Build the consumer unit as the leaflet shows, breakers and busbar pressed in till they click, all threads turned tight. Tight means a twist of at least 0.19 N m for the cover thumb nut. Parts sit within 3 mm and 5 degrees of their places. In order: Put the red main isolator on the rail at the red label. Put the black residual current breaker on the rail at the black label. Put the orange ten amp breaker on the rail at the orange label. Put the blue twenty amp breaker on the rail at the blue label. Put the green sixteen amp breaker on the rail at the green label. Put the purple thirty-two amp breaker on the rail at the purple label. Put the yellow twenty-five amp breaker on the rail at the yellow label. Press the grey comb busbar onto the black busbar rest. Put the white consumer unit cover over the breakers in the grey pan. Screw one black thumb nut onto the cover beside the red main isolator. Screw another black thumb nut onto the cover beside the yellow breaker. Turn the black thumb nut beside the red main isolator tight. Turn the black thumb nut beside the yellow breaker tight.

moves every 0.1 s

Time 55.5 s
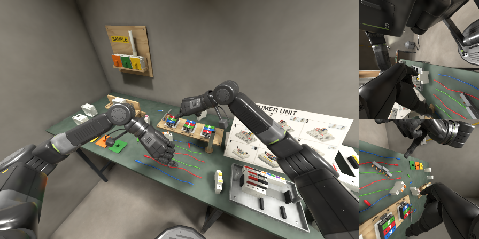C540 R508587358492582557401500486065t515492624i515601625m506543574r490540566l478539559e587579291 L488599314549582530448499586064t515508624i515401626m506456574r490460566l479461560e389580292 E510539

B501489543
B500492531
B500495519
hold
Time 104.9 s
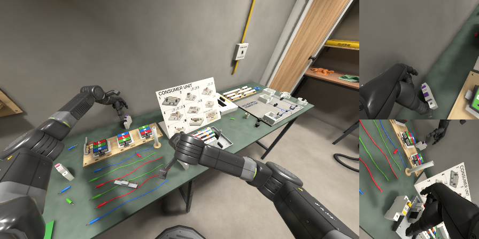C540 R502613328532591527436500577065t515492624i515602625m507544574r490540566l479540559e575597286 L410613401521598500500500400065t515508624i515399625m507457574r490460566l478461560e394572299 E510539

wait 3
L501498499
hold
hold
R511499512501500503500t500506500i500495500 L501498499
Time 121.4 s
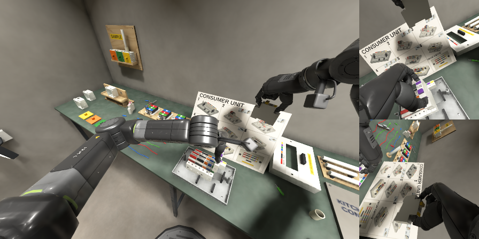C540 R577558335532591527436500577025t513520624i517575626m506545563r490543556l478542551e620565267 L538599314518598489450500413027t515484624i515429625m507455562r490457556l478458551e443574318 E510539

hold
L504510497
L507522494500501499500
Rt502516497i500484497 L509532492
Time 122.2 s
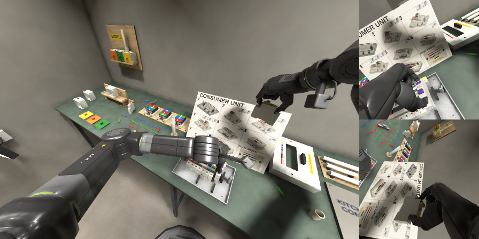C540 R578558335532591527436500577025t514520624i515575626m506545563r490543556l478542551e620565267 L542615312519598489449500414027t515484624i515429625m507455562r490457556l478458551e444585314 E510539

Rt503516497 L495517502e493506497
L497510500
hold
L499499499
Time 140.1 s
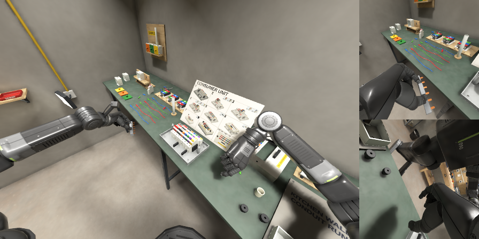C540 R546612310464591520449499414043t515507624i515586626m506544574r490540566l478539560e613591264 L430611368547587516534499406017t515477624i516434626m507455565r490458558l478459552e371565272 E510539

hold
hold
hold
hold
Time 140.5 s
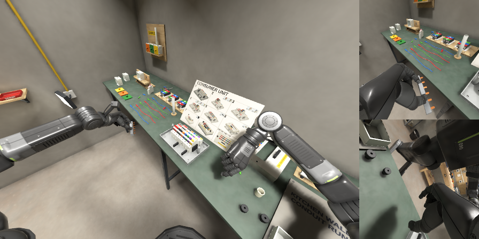C540 R546612310464591520449499414043t515507624i515586626m506544574r490540566l478539560e613591264 L430611369547587516534499406017t515477624i516434626m507455565r490458558l478459552e371565272 E510539

hold
R500487499501505498500 L514497495
R501473498503510496500 L529495490
R503457498504517495500 L546493485500499500500t501493499i500507498
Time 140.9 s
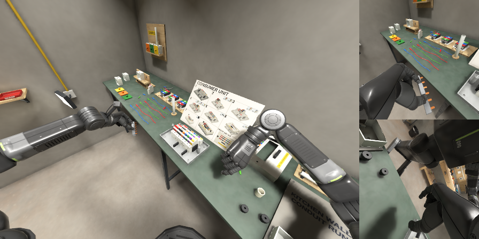C540 R546609310467592522446501416043t515507624i515586626m506544574r490540566l478539560e614589264 L433611367547587516534499406017t515477624i516434626m507455565r490458558l478459552e372565273 E510539

R506451498504520495500 L554494483500497500500t501494499i500506498
R509449500505522496500 L561494481500494500500
R514452502504523496500 L563496481500492500500i501506499l500500501
R520459505503524497500 L563498481501489500500t501493499e538524541
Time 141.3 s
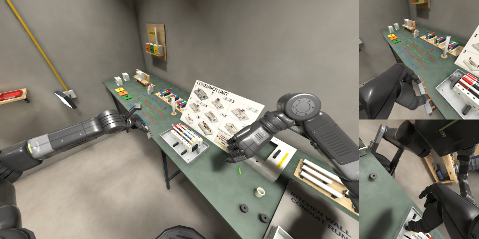C540 R549589310483592536423511437043t515507624i515586626m506544574r490540566l478539560e619580264 L457609360546587520541499409017t516477624i515434625m507455565r490458558l478459552e379573284 E510539

R525465507503524498500 L563502481501486500500t501494499e548526545
R531476509503524499500 L562507482500485500500l501500500e557528544
R534487511502524500500 L560514482500485501500t500494499e563530539
R536497514501524500500 L555522483500488501500e562530529
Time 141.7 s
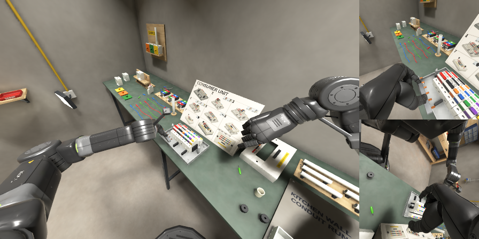C540 R561579314498590543407514466043t515507624i515586626m506544574r490540566l478539560e624574258 L480612354541586529557500418017t516476624i515433626m507455565r490458558l479459553e400584300 E510539

R534505515500523501500 L548528484500491500500e554528518
R532509515500523502500 L535527487500494500500e539522508
R530512515499524503500 L523520489
R528514515498524503500 L510511493
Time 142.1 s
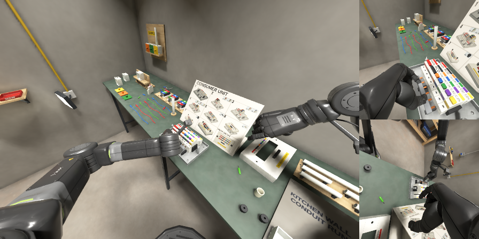C540 R573581320508591541401512493043t515507624i515586626m506544574r490540566l478539560e628573249 L495621349538587533565500424017t516476624i515433626m507455565r490458558l479459553e416593305 E510539

R527516515497523503500
R527517516496523504500
R527519517495523504500 L499499500
R526520517494523504500
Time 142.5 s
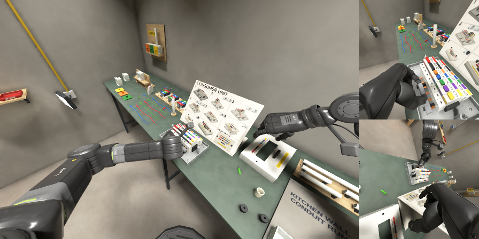C540 R586589327515594531404506528043t515507624i515586626m506544574r490540566l478539560e630575245 L496623348538587533565500424017t516476624i515433626m507455565r490458558l479459553e417594305 E510539

R526521518492522504500
R526522519491522504500
R527523520490521504500
R528525521490521503500
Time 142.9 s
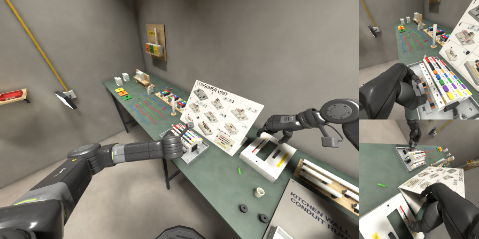C540 R597599334516598515416506554043t515507624i515586626m506544574r490540566l478539560e628577247 L497623349538587533565500424017t516476624i515433626m507455565r490458558l479459553e417594305 E510539

R528526521489520503500
R528527522489520503500
R527527521489518504500
R522523518491515503500
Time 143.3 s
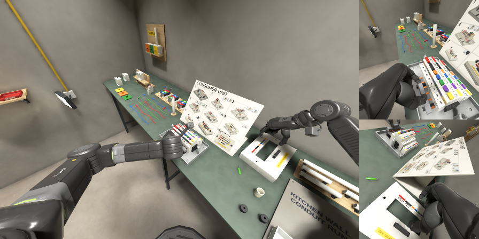C540 R608610342512599495433512573043t515507624i515586626m506544574r490540566l478539560e624579255 L497623348538587533565500424017t516476624i515433626m507455565r490458558l479459553e417594305 E510539

R515516513493510502500
R507507507497505500500
R502502501499502500500
hold
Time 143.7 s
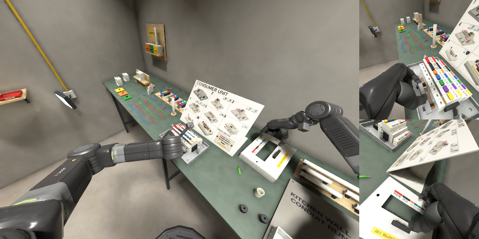C540 R613615345509599487440516578043t515507624i515586626m506544574r490540566l478539560e621579259 L496623348538587532565500424017t516476624i515433626m507455565r490458558l479459553e417593305 E510539

hold
hold
R499498500
hold
L497499500
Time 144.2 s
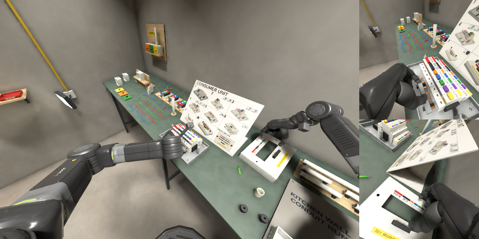C540 R613615345509599488440516578043t515507624i515586626m506544574r490540566l478539560e621579259 L496623348538587532565500424017t516476624i515433626m507455565r490458558l479459553e417594305 E510539

L497499500500499500500t499494499
hold
hold
hold
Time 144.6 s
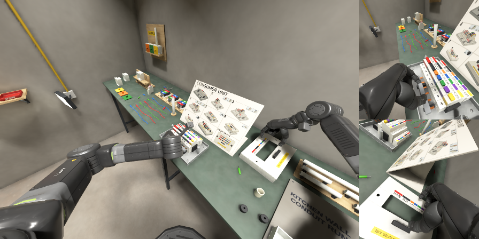C540 R613615345509599488440516578043t515507624i515586626m506544574r490540566l478539560e621579259 L496623349538587533565500424017t515476624i515433626m507455565r490458558l479459553e417594305 E510539

Rt500497500i501505499m500500503
Rt500484499i502519495m499508519r500500509l501499504
Rt500470493i504530490m497538538r497518537l500503524
Rt498465486i505534485m495568533r496558547l495532544
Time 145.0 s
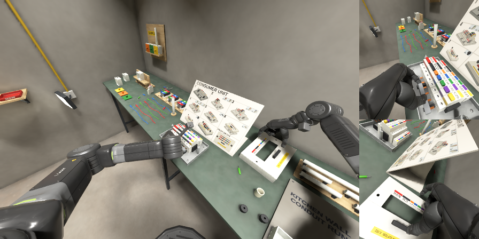C540 R613615345509599488440516578074t515490623i517605621m504554598r490541582l479538568e621579259 L496623349538587533565500424017t514476624i515433626m507455565r490458558l479459553e417594305 E510539

Rt499474484i504525486m496573512r497585525l490573528
Rt499487489m502543497r499565502l491577500
Rt501495493m503522492r502530492l495550480 L498499499
Rt501498497r501513493l501516487
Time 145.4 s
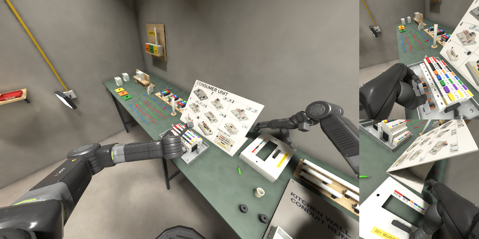C540 R613615345509599488440516578096t514465608i521630607m502623611r486622609l469614595e621579259 L496623349538587533565500424017t514476624i515433626m507455565r490458558l479459553e417594305 E510539

R499499499t501502502i500498502m501502501r501503500l502502498
R498508499t500504505i500494505m500497504r500499502
R498520499m500496504
R498528498t500502501i500498501m500499500r500498502
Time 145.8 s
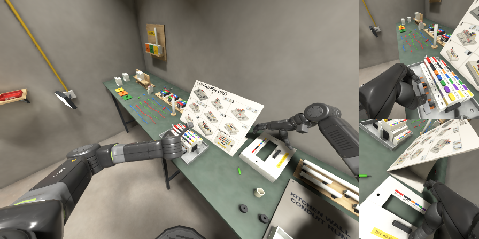C540 R613618345509599488440516578096t515467610i521625611m504626612r487626609l471621589e621580259 L496623349538587533565500424017t514476624i515433626m507455565r490458558l479459553e417594305 E510539

R499528498500500499500t500505503i500498501m500499500
R499524499t500501501i501500500m500501500e499507497 Lt502494499
R498521499t500502501i500498501m500499501e499505499 L499499499
R499517499t500505503i500496503m500497502
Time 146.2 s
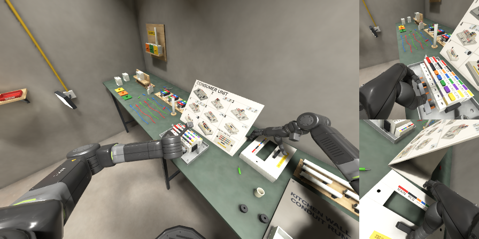C540 R612628345510599487440516578096t515470612i521624612m504626612r487625610l471621589e621583257 L496623348538587533565500424017t515477624i515433626m507455565r490458558l479459553e417594305 E510539

R499515499t500509505i500494503m500496502
R499509499t500497498i500502499m500500501
Rt500494497i500504498m500501500
hold
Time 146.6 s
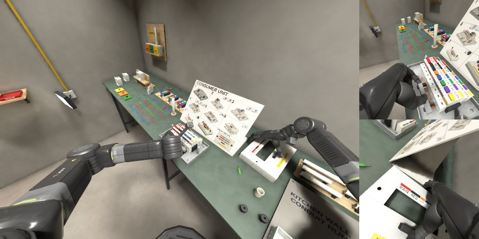C540 R612633345510599487440516578096t515470612i521623612m504624614r487625610l471621589e620585257 L496623349538587533565500424017t516477624i515434626m507455565r490458558l479459553e417594305 E510539

hold
hold
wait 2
R498498500
R497498500
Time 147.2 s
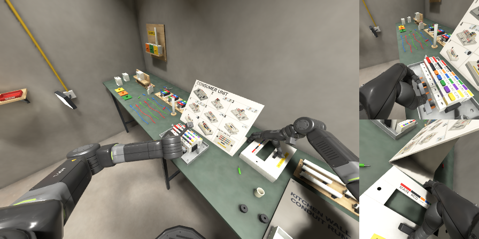C540 R612633345510599487440516578096t515469612i521624612m504624614r487625610l471621589e620585257 L496623349538587533565500424017t516477624i515434626m507455565r490458558l479459553e417594305 E510539

Lt499494499
hold
hold
R500499498t500505503i500495504m500495504r500494504l501496504 L500506500t501493499i501508498
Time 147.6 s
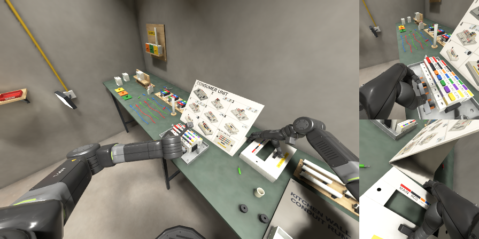C540 R612633345510599487440516578096t515469612i521624612m504624614r487625610l471621589e620585257 L496623349538587533565500424017t515477624i515434626m507455565r490458558l479459553e417594305 E510539

R501499498t500509506i500490508m500490508r500489508l501491509 L502512501501500500500t501491498i501510497m500500499r499499499l500500499
Rt500512507i500488508m500488508r500488508l501489509 L502515501t501490498
R499498500500500501500t500504503i500493504m500494503r500494504l500496504 L502511501501500500500t501489498i502511498r500499498
Rt500499499m500499500r500499500l500495503 L500507501m500500499l500500499
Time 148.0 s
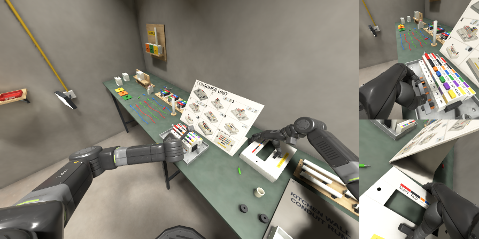C540 R612633345509599488440516578096t515473616i521615619m504615621r487615617l472611597e620585257 L497629349537586534565501424017t515476624i515434626m507455564r490457557l478459552e418596304 E510539

R499499499t500507502i500493502m500498499r500498501
Rt500516506i500491503m500496500 L499499500i501511497
Rt500518507i500490503m500494501r500497501
R499495499t500516506i500486505m500490503r500495502l500499501
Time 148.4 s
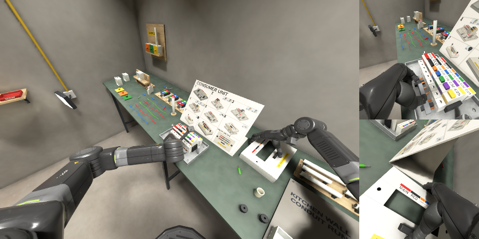C540 R612633345509599488440515578096t515477617i521615619m504615620r487615618l472607600e620585257 L497629350537586534565501424017t515476624i515434626m507455563r490457556l478459551e418596303 E510539

R499493500t500517506i500486506l500497503 L499499499
R499493500t499517505
Rt497518505r500496501
hold
hold
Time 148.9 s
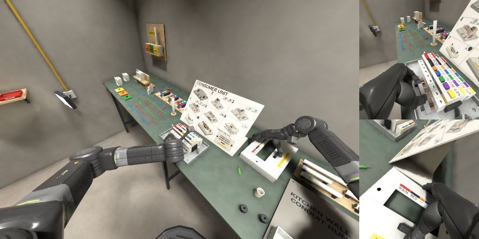C540 R612632345509599487440515578096t516479618i521615619m504615621r487614618l472604602e620585257 L497629349537586534565501424017t515477624i515434626m507455563r490457556l478459551e418596303 E510539

Rt497515505m501490503r501495502
R499497499
L499499500501499500500
L500499501
Rt497515504i499487504r500495502 L502500502
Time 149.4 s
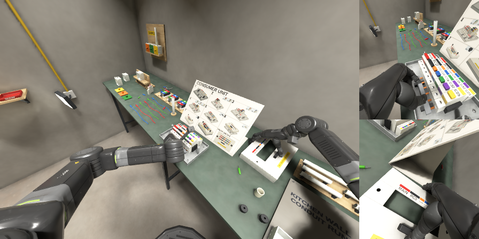C540 R612631345509599487440515578096t515477618i521614620m504614622r488614618l472604602e620585257 L497629350537586535566502425017t515477624i515434626m507455563r490457556l478459551e418596303 E510539

R499498499500500499500 L503499503
Rt497513504i499489504m500491502r500494502 L504499503
Rt497514504i499487505m500490502r501493502 L504499503
Rt497515504 L504499503
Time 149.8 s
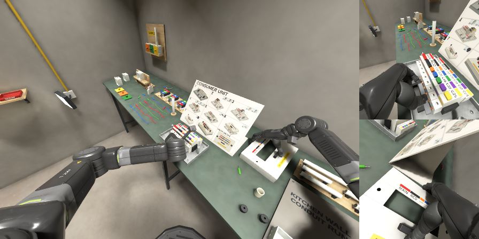C540 R612631345510599487440516578096t515478618i521615620m504614622r487614618l472604602e620585257 L499629351537586535566502425017t515476624i515434626m507455563r490457556l478459551e420597304 E510539

L502499502
L501499502
Rt497514504 Lt502486497i502513496e501497503
R499498500 Lt503484496i503515495
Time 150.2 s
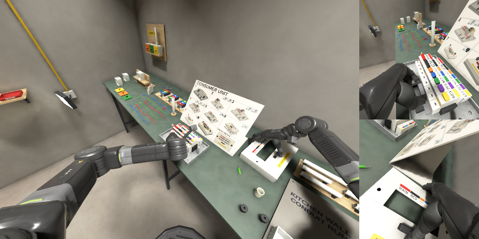C540 R613631345510599488440516578096t516478618i521615620m504614622r488614618l472604602e620585257 L500629352537586534566502425017t514476624i515434626m507455563r490457556l478459551e421596305 E510539

Lt503482495i503517494
Lt503479495i503519494
Lt503477494i503521493
Rt496513504i500487505 Lt502488497i502511497
L500498500t500501500i501500500
L500496500i500499500
L500494500t500502500i500499500
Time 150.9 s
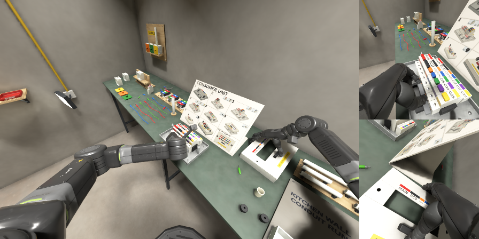C540 R612631345509599487440516578096t515478618i521615620m504614622r488614618l472604602e620585257 L500629352537586534566502425019t514478624i515433625m507455563r490457556l478459551e421596305 E510539

Rt496512503i500488504 L497494497500501500500t501502500i500498500
Rt496511503i500489504r500493502 L493496493499501499500t501502500i500498500
Rt496510503m501491502 L488500489499501499500t501503500i500494500m500501504r500502503l500500502
Rt496512503i500488504m501490502 L486503487t500501500m500500506r500503504l500501503
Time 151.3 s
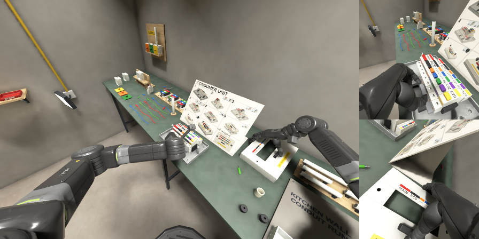C540 R612631345509599487440516578096t515478618i521615620m504614622r487614618l472604602e620584257 L498628350538586533565501424022t514480624i515430626m507456564r490458557l478459552e418595304 E510539

Rt496513504 L488506489m499500506r500502506l501502506
L493511494m499500506
Rm501489502 L498513499m500501505l500500503
L501511502m500500502r500500502l500500502
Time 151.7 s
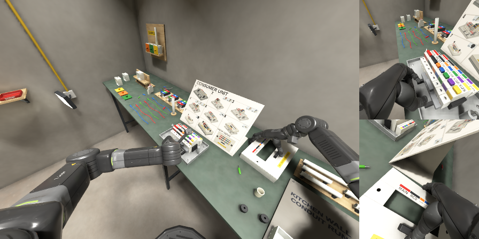C540 R612631345510599487440516578096t515478618i521614620m504614622r487614618l472604602e620584257 L495632348538586533565501424024t514481624i515426626m506457572r490460563l479461557e416597302 E510539

L503505503m500500502r500500502l500500502
Lr500500502
L500499500r500500502
hold
hold
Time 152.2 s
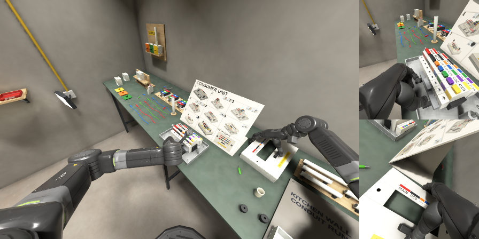C540 R612631345510599488440516578096t515478618i521614620m505614622r488614618l472604602e620584257 L496633349538586533565501424024t514481624i515426626m506457574r490460566l478461559e417598302 E510539

hold
Rt497513504i499489504m500489502r501492503 L501500501499500500500
L503500502
L504499503e505497504
L503499503
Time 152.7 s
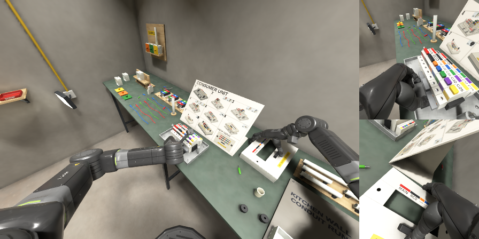C540 R612631345510599488440516578096t515478618i521614620m504614622r488613619l472604602e620584257 L497634349538587532565500424024t514480624i515426625m506457574r490460566l478461559e418598302 E510539

Rr501491503 L503499504t501500500
L505499505
L506499505t503499500
L508499506i502500500
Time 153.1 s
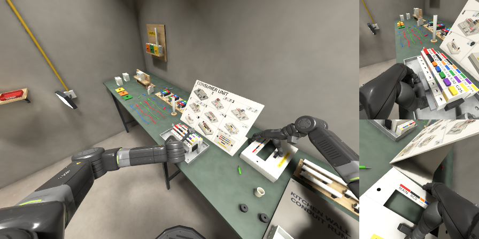C540 R613631345510599488440516578096t515478618i521614620m504614622r488613619l472604602e621585258 L498634351537587532565500424024t512481624i514426625m506457574r490460566l478461559e420597304 E510539

R500499501 L509499508t505499500
L510499509
L512499510t506499501
L513499511t505498501i502501501
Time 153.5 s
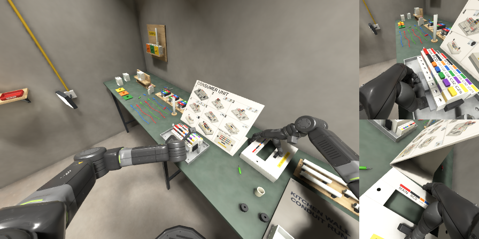C540 R613631345510599488440516578096t515478618i521614620m504614622r488613619l472604602e621585258 L499634351536588532566500425025t512481624i514426625m506457574r490460566l478461559e422597305 E510539

L515499513t504493500i502506500m500500499r500500499l501500499
L502501502500500500500t504488498i502511499m500500497r500500497l501500497 B500500500
Lt505486498i503511499m500500497
Rt497512503r500490503 Lt504490498i502511498m500500497r500500497l500500497
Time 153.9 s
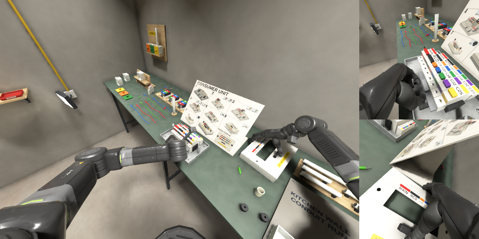C540 R613631345510599488440516578096t515478618i521614620m504614622r488613619l472604602e621585258 L498634351535588532568500426014t512473623i515432625m506457571r490460563l479461557e422598304 E510539

Lm500500497r500500497
Lm500500497r500500497l500499498
Lm500500497r500500497l501499498
L503498502t502502501i501499501m500500497r500500497l500499498
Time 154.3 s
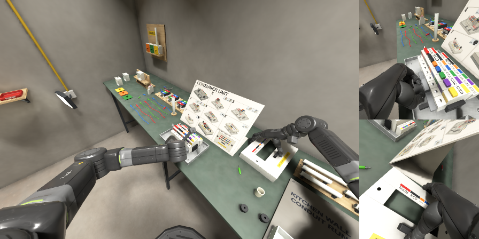C540 R613631345510599488440516578096t516478618i521614619m504614622r487613619l472604602e621585258 L498634351535588531567500426008t513469622i515435624m507457568r490460560l479460554e421598304 E510539

Rt495511503m501488502r501490503 L500498499t502505501i500497501m500500497r500499498l500499498
L498498498t502506501i500495501m500499498
L497499498t501506501m500499501r499498501l500500501
Lt501505501i500496500m500500503r499499502l500501502
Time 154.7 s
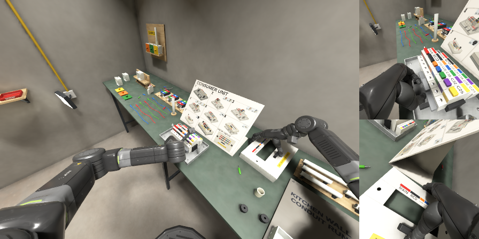C540 R612631345510599487440516578096t516478618i521614619m504614622r487613619l472604602e620584257 L497634350535588532567500425014t514473623i515432625m507456565r490459558l479459552e420598303 E510539

Lt501504501m500500504r500500503l500501503
Lt501505501i500496501m500501507r500503504l501502506
Rt494511503i500489504 Lm500500506r500502504
L499499499m500500505r500501503l501501503
